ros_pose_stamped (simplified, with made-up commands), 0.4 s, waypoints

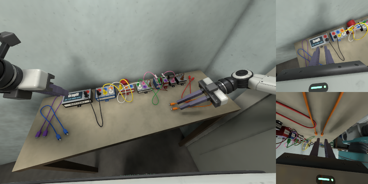R 408 -223 925, -12 85 -51, -99 -14 0, 21. L 412 290 1034, 46 0 -89, 0 -100 0, 21. Base. Head -2 50. Camera 147 -3 1339, 65 -3 -76, -4 -100 0
right_pose: {position: {x: 0.4080, y: -0.2231, z: 0.9251}, orientation: {x: -0.655, y: 0.571, z: 0.374, w: 0.325}}
right_gripper: {position: 0.0208}
left_pose: {position: {x: 0.4116, y: 0.2895, z: 1.0339}, orientation: {x: -0.971, y: 0.001, z: -0.239, w: 0.001}}
left_gripper: {position: 0.0208}
base: {forward: 0.0000, left: 0.0000, turn_left: 0.000}
head: {pan: -0.040, tilt: 0.869}

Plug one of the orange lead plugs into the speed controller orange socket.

right_pose: {position: {x: 0.4070, y: -0.2119, z: 0.8967}, orientation: {x: -0.646, y: 0.577, z: 0.375, w: 0.331}}
left_pose: {position: {x: 0.4118, y: 0.2897, z: 1.0337}, orientation: {x: -0.971, y: 0.001, z: -0.239, w: 0.001}}
base: {forward: 0.0000, left: 0.0001, turn_left: 0.000}
